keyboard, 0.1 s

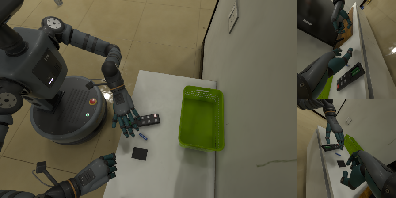R -154 623 64, 27 94 21, 73 -34 59, 10, tips 18 29 106, 18 65 108, 6 43 74, -10 40 66, -21 39 60. L -99 657 254, 28 95 -16, -16 21 96, 34, tips 68 -86 86, 22 -136 104, 4 -133 119, -18 -113 119, -36 -80 106. Camera 714, -2 88 47, 100 2 0

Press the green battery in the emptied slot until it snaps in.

L> x7 thumb 7 3 0 index 0 0 -1 ring 1 8 8 little -2 6 6
